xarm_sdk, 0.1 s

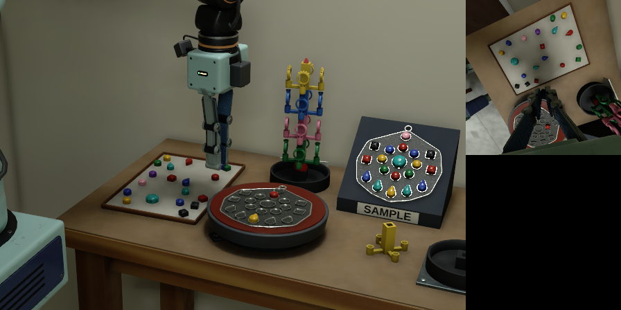R 557 -116 85, 0 0 -100, 99 -17 0, 12. Base. Camera -564 -524 575, 88 30 -38, 33 -94 2
arm.set_servo_cartesian([556.9, -115.9, 85.1, -179.8, 0.1, 80.4])
arm.set_gripper_position(74)
base.move(0.0, 0.0, 0.0)

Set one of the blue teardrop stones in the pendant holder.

arm.set_servo_cartesian([545.3, -131.3, 93.1, -179.8, 0.1, 89.9])
arm.set_gripper_position(51)
base.move(-0.1, 0.1, 0.0)
